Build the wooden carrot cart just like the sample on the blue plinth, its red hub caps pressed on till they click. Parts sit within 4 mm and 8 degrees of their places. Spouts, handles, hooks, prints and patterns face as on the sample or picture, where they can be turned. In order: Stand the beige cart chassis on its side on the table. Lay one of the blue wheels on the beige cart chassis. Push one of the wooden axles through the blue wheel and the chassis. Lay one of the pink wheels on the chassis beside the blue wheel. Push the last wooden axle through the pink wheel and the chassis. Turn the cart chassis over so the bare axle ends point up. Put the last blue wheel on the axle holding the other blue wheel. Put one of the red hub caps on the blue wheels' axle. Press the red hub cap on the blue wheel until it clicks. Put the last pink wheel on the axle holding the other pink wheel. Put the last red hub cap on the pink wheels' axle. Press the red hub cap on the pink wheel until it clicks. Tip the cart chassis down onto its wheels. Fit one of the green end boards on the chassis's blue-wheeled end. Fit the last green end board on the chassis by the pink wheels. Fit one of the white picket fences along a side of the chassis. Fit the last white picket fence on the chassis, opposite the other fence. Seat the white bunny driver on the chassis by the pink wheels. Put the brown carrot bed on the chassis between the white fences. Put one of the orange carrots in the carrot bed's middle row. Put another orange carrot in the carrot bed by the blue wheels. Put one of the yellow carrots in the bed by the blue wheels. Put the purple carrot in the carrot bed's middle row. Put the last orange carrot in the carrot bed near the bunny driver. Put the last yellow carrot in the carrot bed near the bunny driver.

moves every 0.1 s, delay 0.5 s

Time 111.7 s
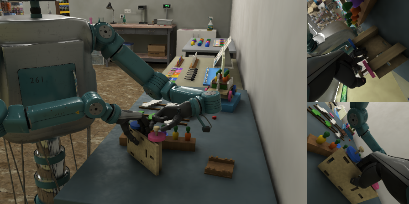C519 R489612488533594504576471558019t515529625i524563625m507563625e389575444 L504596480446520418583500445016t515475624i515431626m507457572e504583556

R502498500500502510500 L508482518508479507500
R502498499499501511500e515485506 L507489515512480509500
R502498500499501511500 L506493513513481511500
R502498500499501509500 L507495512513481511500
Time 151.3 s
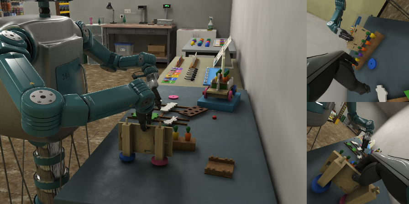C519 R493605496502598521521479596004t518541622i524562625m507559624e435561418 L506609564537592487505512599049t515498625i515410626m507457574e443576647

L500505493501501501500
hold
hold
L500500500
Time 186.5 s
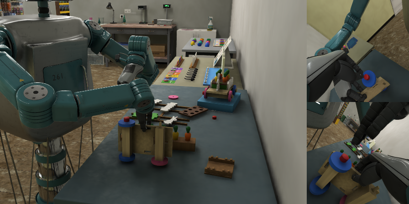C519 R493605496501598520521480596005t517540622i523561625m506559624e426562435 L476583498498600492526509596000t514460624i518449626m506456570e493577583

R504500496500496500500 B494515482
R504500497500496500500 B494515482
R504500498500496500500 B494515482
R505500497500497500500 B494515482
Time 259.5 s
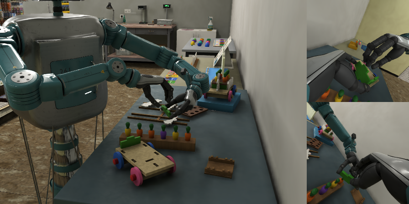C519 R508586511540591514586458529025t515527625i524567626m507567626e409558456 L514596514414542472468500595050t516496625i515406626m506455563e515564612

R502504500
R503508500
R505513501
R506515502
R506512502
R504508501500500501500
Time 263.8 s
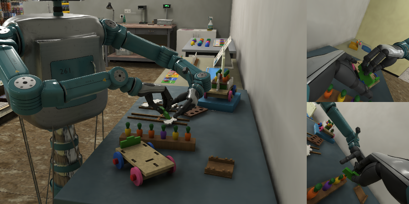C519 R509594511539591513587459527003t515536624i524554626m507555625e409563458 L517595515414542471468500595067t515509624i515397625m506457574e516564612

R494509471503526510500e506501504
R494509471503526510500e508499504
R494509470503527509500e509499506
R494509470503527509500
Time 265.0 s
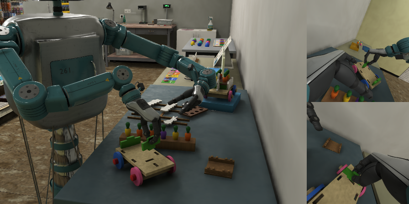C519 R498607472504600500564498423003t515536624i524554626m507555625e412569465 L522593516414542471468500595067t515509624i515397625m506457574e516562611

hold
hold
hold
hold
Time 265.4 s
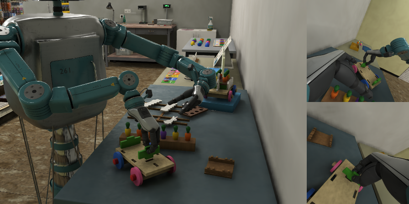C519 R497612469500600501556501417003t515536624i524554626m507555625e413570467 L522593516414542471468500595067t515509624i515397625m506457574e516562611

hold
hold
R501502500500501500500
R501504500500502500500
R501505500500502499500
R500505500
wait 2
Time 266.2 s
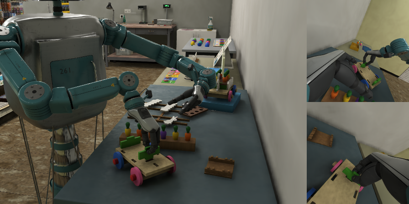C519 R497612469500600501556500417003t515536624i524554626m507555625e413570467 L522593516414542471468500595067t515509624i515397625m506457574e516562611

hold
hold
hold
Rt502513496i499494498m499493497
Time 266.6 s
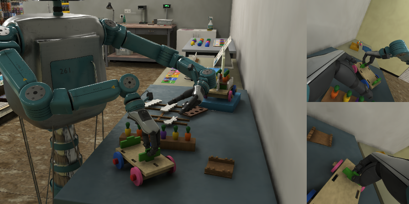C519 R497613469502600501554500416003t515536624i524554626m507555625e413571468 L522593516414542471468500595067t515509624i515397625m506457574e516562611

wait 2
Rt503521492i497490496m499489494
R500502500t504531485i496484493m498484491
R500503500t504531485
R500505500t504531485i496484493m497484491
R500507500
R500510500
R500512500501500501500
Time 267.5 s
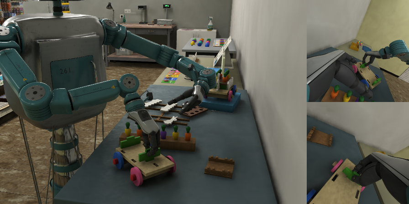C519 R497614469501600501554500416002t515537624i524554626m507555625e413571468 L522593516414542471468500595067t515509624i515397625m506457574e516562611

R499513500
R499512500
R499511501
Ri498482492m497485492
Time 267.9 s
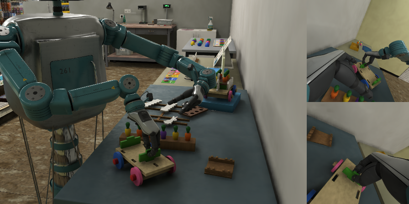C519 R498614469502600501554499416001t515538624i523554626m508554625e413571468 L522593516414542471468500595067t515509624i515397625m506457574e516562611

hold
R499511500
hold
hold
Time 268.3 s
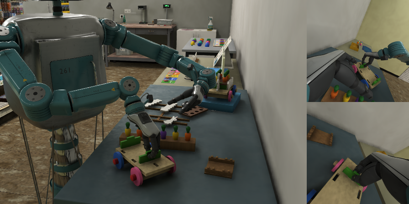C519 R498616469502600501554500416001t515538624i522554626m508554625e413572468 L521593516414542471468500595067t515509624i515397625m506457574e516562611

hold
hold
R499506500500500501500t503516494i500491496m503492496
R500502500500500500500t499500500i500499500m500499500e500498498
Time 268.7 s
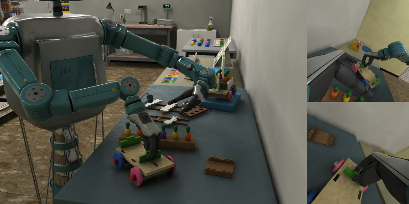C519 R498616469502600501555500416001t514538624i521554625m501554625e413572468 L521593517414542471468500595067t515509624i515397625m506457574e516562611

R500501500t500499500i499501500m499501500
R500500501t500499500i499502500m499502500 L501498500
R500496501t500499500i499502500m499502500 L500486500
R500491500t500498500i500503500m500503500 L500474500
R501483500500500501500t501493500i501509500m501509500 L500479500
R500478500i502508500m503508500
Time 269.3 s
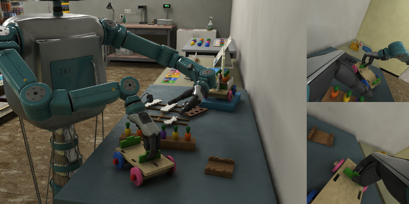C519 R498616469502600501555500416005t513535624i521555626m501555625e413571468 L522593516414542471468500595067t515509624i515397625m506457574e516562611

R501472500t501496500i502505500m504505500
R500468499t501499500
R500474500i501500500m503500500
R500484500
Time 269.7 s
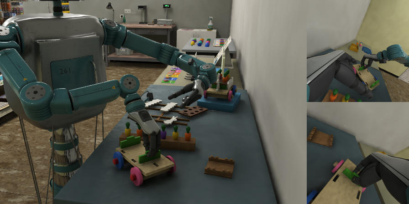C519 R498613469502600501554500416010t513534624i521558626m500558625e413571467 L522586516414542471468500595067t515509624i515397625m506457574e517560612

R500493500
hold
hold
hold
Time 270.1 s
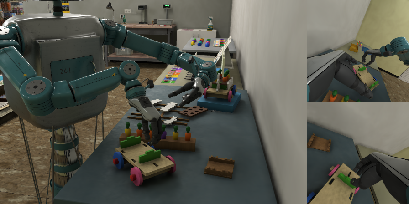C519 R498601469501600501555500416021t515529624i523565626m504565625e415566466 L522585516414542471468500595067t515509624i515397625m506457574e517559613

B500501503
B499504510
B499509521
B498514533
B497518544
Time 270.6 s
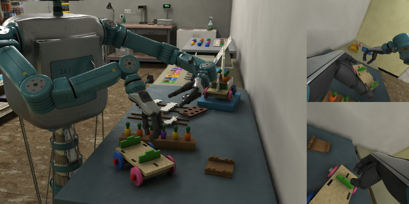C519 R498598469501600501555500416021t515529624i523565626m506565625e416565466 L522585516414542471468500595067t515509624i515397625m506457574e517559613

L501500501 B496522553
B495525561
B494528568
B494529572
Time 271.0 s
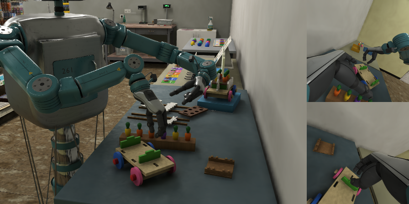C519 R504598476501600501558500419021t515529624i523565626m506565625e420565468 L525585524415542468464500593067t515509624i515397625m506457574e517559618

B494530575
B494531577
B494532577
B494531575
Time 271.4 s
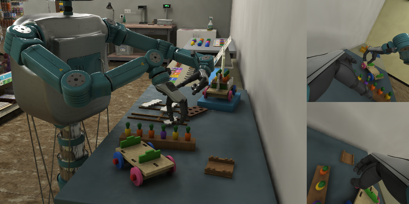C519 R525599509501600501573501432021t515529624i523565626m506565625e446565486 L537585560423542451446500584067t515509624i515397625m506457574e510559653

B494529571
B494526566
B495524559
B496521550
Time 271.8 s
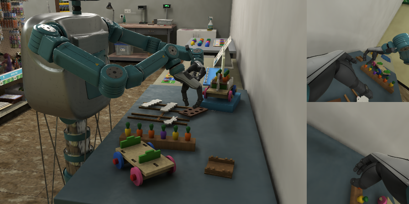C519 R540598547500600501585500448021t515529624i523565626m506565625e465565505 L541585600435542437430500572067t515509624i515397625m506457574e498559680

B497517541
B498512531
B499507519
B500503508
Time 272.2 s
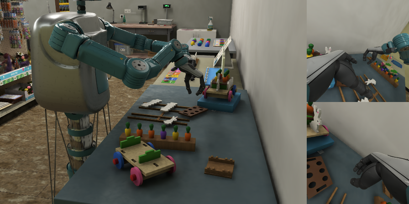C519 R547598594500600501595500469021t515529624i523565626m506565625e486565539 L536585645451542423415500553067t515509624i515397625m506457574e472559717

hold
hold
hold
hold
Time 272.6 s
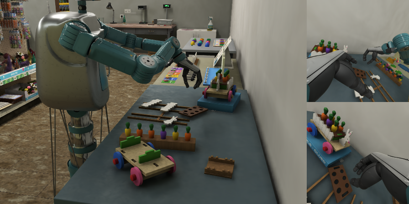C519 R547598614500600501598500479021t515529624i523565626m506565625e491565553 L531585664459542419411500545067t515509624i515397625m506457574e460559729

R501500489 L498506494505500497500t500498500i500503500
R501499475 L497513486511500494500t500492500i500509500
R502499461 L495520478517501491500t500488500i500513500
R502499456 L493524473522501489500t500488500i500513500
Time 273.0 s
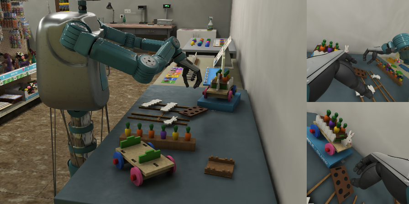C519 R547598614500600502598500479021t515529624i523565626m506565625e492565553 L531585664459542419411500545067t515509624i515397625m506457574e460559729

R502499464 L493527471524501487500t500489500i500506500
R501499478 L493527470523501487500t500495500i500506500
R501500490 L492527470523501487500t500495500i500505500
L492527470523501487500t500498500i500504500
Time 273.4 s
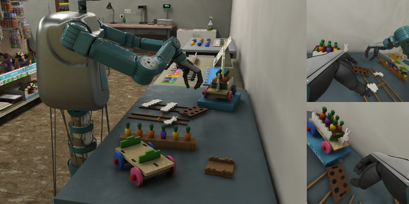C519 R548598607500600502598500479021t515529624i523565626m506565625e491565549 L530589660462553424411500545057t515503625i515405625m506457574e459558729

R500500500 L492528470523501487500t500493500i500507500m500500498
L492529470524501487500t500501500i500501500m500500501
L493529470524500487500t500499500i500499500m500500501e524508468
L494527471522500487500t500501500i500497500
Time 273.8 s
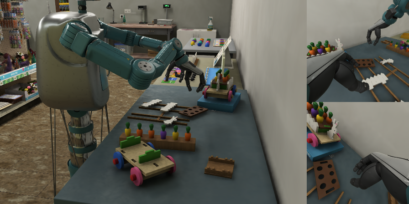C519 R548598594500600502598500479021t515529624i523565626m506565625e489566536 L527603647474583451412500547039t515491624i515417625m506457574e463553728

L496519478516500490500
L497512487510500493500
L499505495505500497500
L500502499502500499500
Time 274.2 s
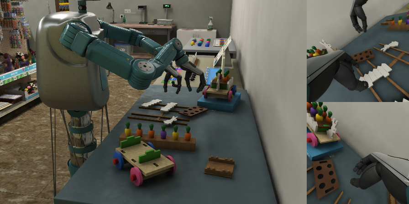C519 R548598594500600502598500479021t515529624i523565626m506565625e489566536 L524615637487597479412499548035t515488625i515420625m506457574e470552722

L501500500
hold
hold
hold
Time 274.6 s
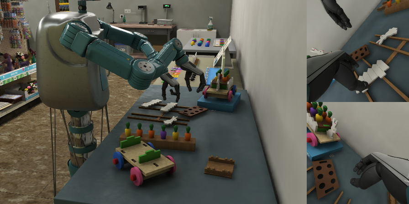C519 R548598594500600502598500479021t515529624i523565626m506565625e489566536 L523622629500600500412500548036t515488625i515418625m506457574e477557709

hold
L499507503
L499514505500499500500
L499518505
L499518503500499500500
L499514501
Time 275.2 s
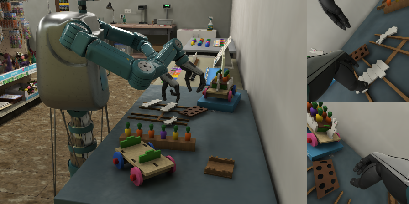C519 R548598594500600502598500479021t515529624i523565626m506565625e489566536 L523622629500600500412500548036t515488625i515418625m506457574e478557709

L500508500
L500504500
hold
hold
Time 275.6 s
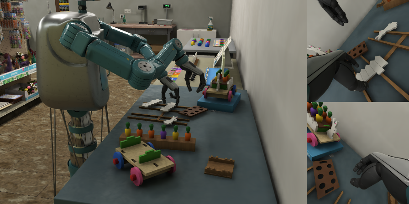C519 R548598594500600502598500479021t515529624i523565626m506565625e489566536 L523628631500600500412500547036t515488625i515418625m506457574e476560709

Lt500497500i500503500
Lt500495500i500505500
Lt500495500i500505500
Lt500496500i500505500
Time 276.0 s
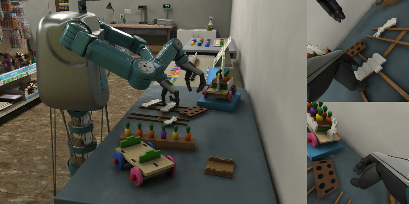C519 R548598594500600502598500479021t515529624i523565626m506565625e489566536 L523631631500600500412500547036t515488625i515418625m506457574e475562709

Lt500496500i500505500
Lt500496500i500505500
Lt499500500i500500501
Lt500496499i501504499m500500499
Lt500491498i501509498m500500497
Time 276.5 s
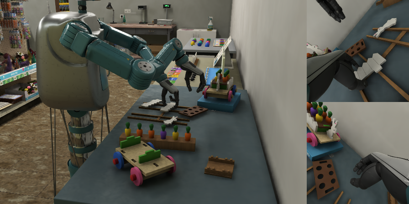C519 R548598594500600502598500479021t515529624i523565626m506565625e489566536 L523631631500600500412500547028t515483625i515424625m506457574e475562709

Lt501488498i501512498
Li501510498m500500497
Lt501488498i501512498m500500497
Lm500500497
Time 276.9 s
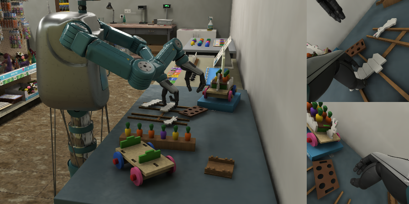C519 R548598594500600502598500479021t515529624i523565626m506565625e489566536 L523631631500600500412500547026t515482625i515425626m506457574e475562709

Lm500500497
hold
Lm500500497
R500494500t500498500i500502499m500502500 L500496499
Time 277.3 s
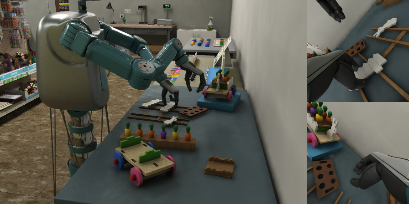C519 R548598594500600502598500479021t515529624i523565626m506565625e489566536 L523631631500600500412500547024t515481624i515427625m506456571e475562709

R500483500e505490499 L500489499500500499500m500500497
R499470499i500502500e508483500 L500481494499498495500
R499459498500499502500 L501474485497495488500
R496461494500496507500 L501472476496492481500m500499498e501510488
R491474488501491514500 L501474470495490477500e502518480
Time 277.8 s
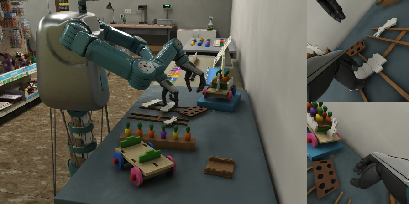C519 R548598594500600502598500479021t515529624i523565626m506565625e489566536 L523631631500600500412500547024t515481624i515427625m506456567e475562709

R488488482501488519500 L502476467494490475500e501523472
R488496481501487521500e501485488 L502478467494489475500e500525467
R487503483501487520500e500482485 L503478468494489475500e500523462
R484512485501489517500e498488484 L503478467494490475500e499521458
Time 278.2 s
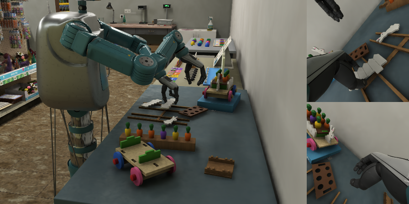C519 R548586594499600502598501480025t515527624i524567625m506567625e491561536 L523624628508600498411508544024t515481624i515427625m506456564e476562708

R485516489501493512500e496498488 L503478467495490474500e498518454
R490516494500497506500 L502479467494489474500e497514451
R494512499 L502479467494489474500
L503478466494490474500e488513447
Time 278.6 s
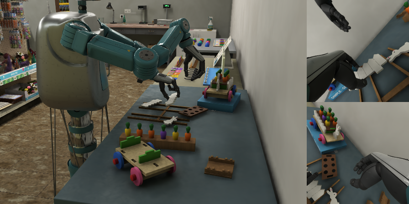C519 R542579586471596500596529497025t515527624i523567625m506567625e493552531 L526612613546589495415545526024t515481624i515427625m506455562e476573694

L503482471496492479500e484514455
R500500500 L502488481497494486500e486510469
L501494491498497492500e492505484
hold
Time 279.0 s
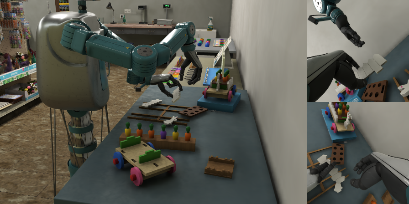C519 R536585582458591497590542506025t515527624i523567625m506567625e491553527 L528602600575566498435575509024t515481624i515427625m506455562e475579673

L500500500500500499500
hold
hold
hold
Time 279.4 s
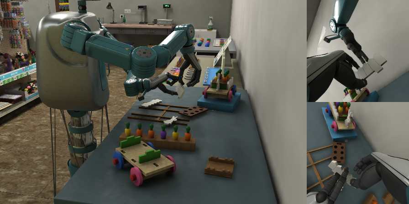C519 R536586582458591497590542506025t515527624i523567625m506567625e491553527 L530594590590544505456590499024t515481624i515427625m506455562e470583659

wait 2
R498503500501499500500
R496507500
R493513500500499500500
R492516500500499500500
R494513500
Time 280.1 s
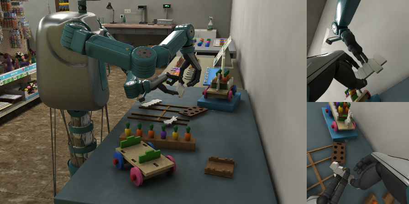C519 R536586582458591497590542506025t515527624i523567625m506567625e491553527 L530594589591542505458591498024t515481624i515427625m506455562e470583659

R497507500
R499503500
hold
hold
